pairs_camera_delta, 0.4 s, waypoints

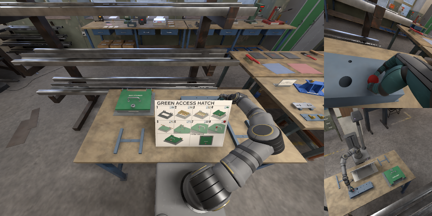R 436 -52 854, -35 43 83, 51 -66 55, 10, tips 13 23 104, 13 55 106, 6 36 57. Base. Head 0 49. Camera 677, 0 -66 -75

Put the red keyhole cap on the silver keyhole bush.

position x=+0 y=-4 z=-5 grip=-10 thumb thumb_x=+1 thumb_y=+7 thumb_z=-2 index index_x=+1 index_y=-7 index_z=-1 middle middle_x=+0 middle_y=+1 middle_z=-3 | base forward=+0 left=+0 turn_left=+0.0 | head pan=-0.1 tilt=-0.1
